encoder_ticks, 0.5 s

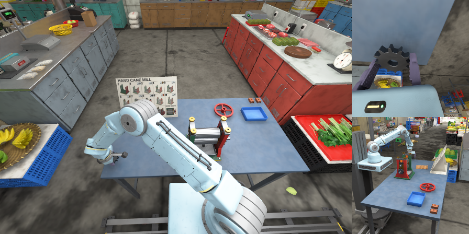R joints -50 63 27 84 -50 49 -30, 305 539 49, 0 0 -100, -94 -33 0, 69. Torso joints 595. Base. Head 0 49. Camera 18 184 780, 65 0 -76, 0 -100 0
1482,2764,2354,3005,1480,2605,1708,69,595,0,0,2048,2047,2609

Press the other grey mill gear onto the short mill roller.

1484,2755,2356,3009,1481,2610,1705,59,596,0,0,2048,2046,2609
